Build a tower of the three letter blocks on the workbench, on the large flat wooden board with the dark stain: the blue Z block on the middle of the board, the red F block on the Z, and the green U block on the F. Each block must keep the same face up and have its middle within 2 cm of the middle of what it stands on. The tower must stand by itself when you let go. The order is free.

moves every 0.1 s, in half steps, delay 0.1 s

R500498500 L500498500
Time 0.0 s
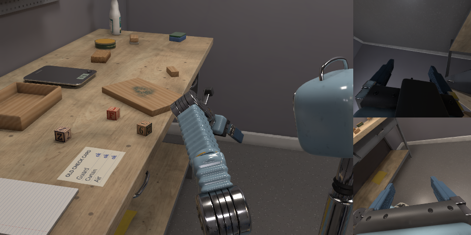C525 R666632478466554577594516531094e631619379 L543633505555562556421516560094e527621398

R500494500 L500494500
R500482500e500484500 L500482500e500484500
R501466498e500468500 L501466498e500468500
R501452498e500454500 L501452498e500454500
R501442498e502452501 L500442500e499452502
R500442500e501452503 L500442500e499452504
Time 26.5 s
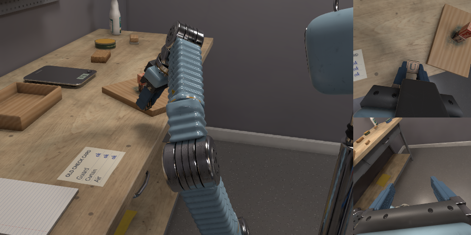C525 R666604478466554577594516531094e631591379 L481599491460585533564500577029e509593407

L496462589501538503500
L496464587502536501500
L495464584502534501500
L495468572502526501500
L497476556502516501500
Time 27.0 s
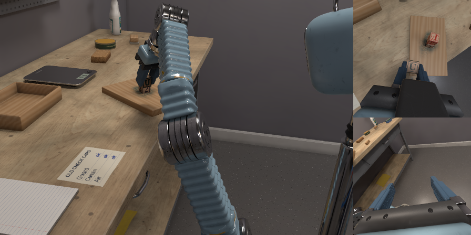C525 R666604478466554577594516531094e631591379 L479592510470585543582500557029e508591423

L498484533
hold
L499494502
hold
hold
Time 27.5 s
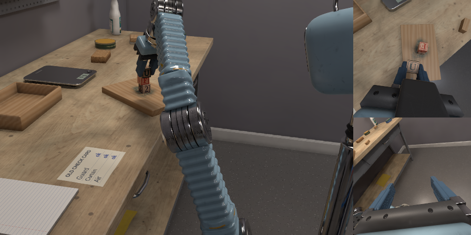C525 R666604478466554577594516531094e631591379 L479588518473585546586500551029e508590431

L500498515
L497498530
L496498555
L493496569500502500500
L494500574
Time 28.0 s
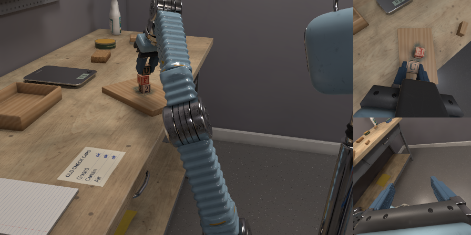C525 R666604478466554577594516531094e631591379 L478588527474585545586500550029e510590442

L494504565
L495514544
L496522526
L500520508
L502512501502500501525
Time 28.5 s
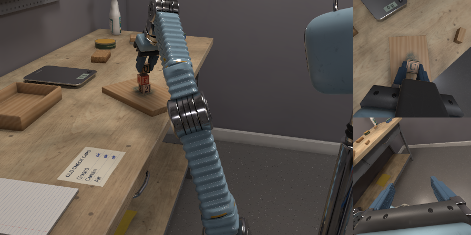C525 R666604478466554577594516531094e631591379 L477592537473585545587500550029e511592451

hold
hold
hold
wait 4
L499496496
hold
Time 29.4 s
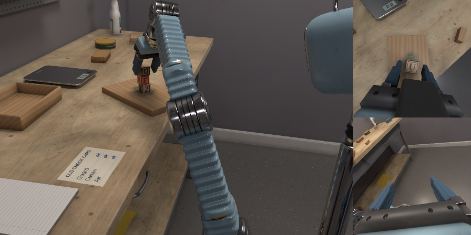C525 R666604478466554577594516531094e631591379 L477594537473585546587500550054e511591449

hold
hold
L509492486
L516486469500500500504
L528478450502500501500
L534472437506500502505
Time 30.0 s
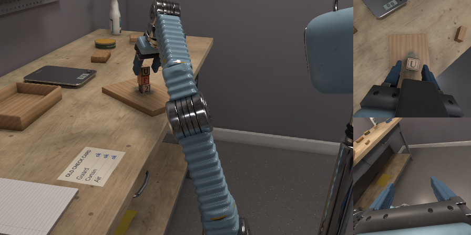C525 R666604478466554577594516531094e631591379 L478593535473585546587500550058e510591446

L541462429515500507500
L541454427521500513505
L540450431524500516500
L533452441523500513500
L524460455516500509500
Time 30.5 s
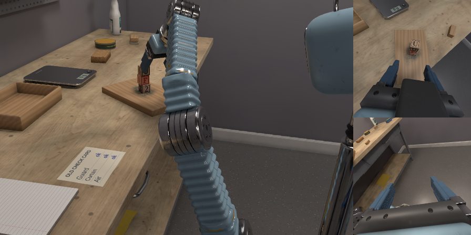C525 R666604478466554577594516531094e631591379 L487584519467576556586500550068e508591425

L518472470509500505500
L511484485
L504494493500502500503
hold
hold
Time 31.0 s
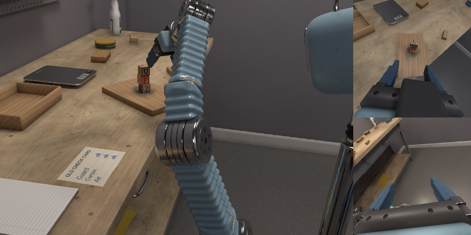C525 R666604478466554577594516531094e631591379 L491579512464570562587500550071e507592417

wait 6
L502498501
hold
hold
hold
hold
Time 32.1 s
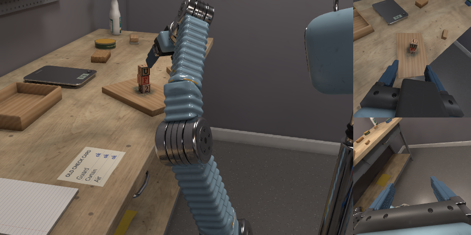C525 R666604478466554577594516531094e631591379 L491579513464570562587500550071e507592418

hold
hold
hold
hold
hold
